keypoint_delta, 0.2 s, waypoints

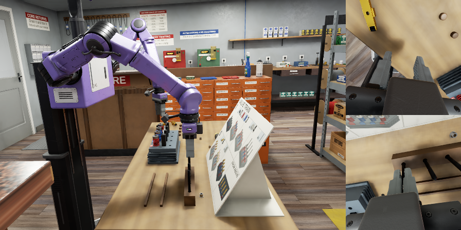R 46 362 850, 0 100 0, -7 0 -100, 7. L -89 348 1428, 0 100 -1, 55 0 -83, 42. Base. Camera 474, -1 25 97, 100 5 0

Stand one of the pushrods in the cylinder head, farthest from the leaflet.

R500501500500499493501499506 L496521563511501509493500494 B500500500
